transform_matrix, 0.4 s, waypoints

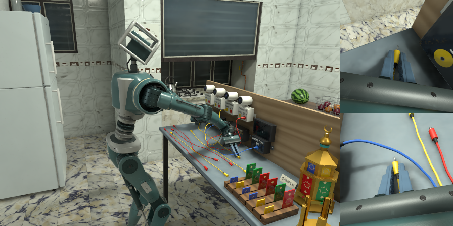R 557 -293 15, -6 -79 -62, -100 8 0, 11. L 658 310 15, 54 59 -61, 74 -67 0, 11. Base. Camera -339 -1305 663, 39 87 -29, 91 -41 0
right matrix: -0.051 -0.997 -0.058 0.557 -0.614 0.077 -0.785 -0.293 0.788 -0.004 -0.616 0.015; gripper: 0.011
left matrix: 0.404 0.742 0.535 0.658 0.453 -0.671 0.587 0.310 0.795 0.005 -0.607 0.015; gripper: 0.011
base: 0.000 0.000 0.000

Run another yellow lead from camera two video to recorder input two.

right matrix: 0.054 -0.995 0.078 0.550 -0.621 -0.095 -0.778 -0.235 0.782 -0.006 -0.624 0.065; gripper: 0.000
left matrix: 0.451 0.667 0.593 0.633 0.410 -0.745 0.526 0.305 0.793 0.005 -0.610 0.035; gripper: 0.000
base: 0.001 0.000 0.000
